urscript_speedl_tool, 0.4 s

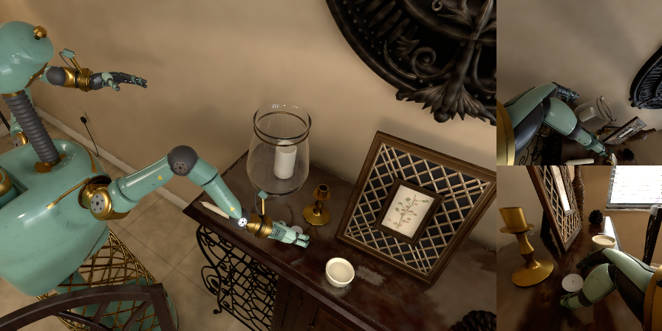R 145 807 531, 48 71 52, 75 -2 -66, 56, tips 13 5 105, 18 73 105, 4 73 105. L -328 493 807, 86 3 -51, -48 -32 -82, 81, tips 13 10 103, 18 -89 104, 3 -89 105. Camera 828, 1 71 70, 100 -1 0

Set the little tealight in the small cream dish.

speedl(in_tool([-0.010, -0.003, 0.011, 0.00, 0.00, 0.00]), a=5) # right
rq_move(78) # right
set_thumb([0.000, 0.000, 0.000]) # right
set_index([0.000, 0.000, 0.000]) # right
set_middle([0.000, 0.000, 0.000]) # right
speedl(in_tool([0.000, 0.003, -0.002, 0.00, 0.00, 0.00]), a=5) # left
rq_move(0) # left
set_thumb([0.000, 0.000, 0.000]) # left
set_index([0.000, 0.000, 0.000]) # left
set_middle([0.000, 0.000, 0.000]) # left
